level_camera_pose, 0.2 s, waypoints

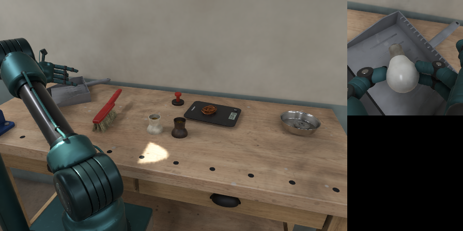R -538 473 1218, 38 58 72, 92 -26 -29, 36, tips 0 -33 129, 35 78 145, 12 21 130, -12 23 131, -35 78 145. Camera 562, 0 48 88, 100 0 0
R365618555538558572592474471036t500500500i500500500m500500500r500500500l500500500

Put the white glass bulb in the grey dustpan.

R366618555538558572593475472021t500505499m500496499r500493497
